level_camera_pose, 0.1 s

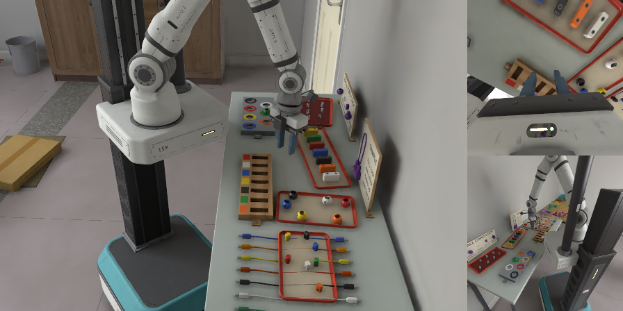R 157 750 1164, -1 100 1, 63 1 -77, 36. Base. Camera 846, 0 56 83, 100 0 0
R539688541499600501563501423036 B500500500

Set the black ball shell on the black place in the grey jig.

R541688527499600500572501430036
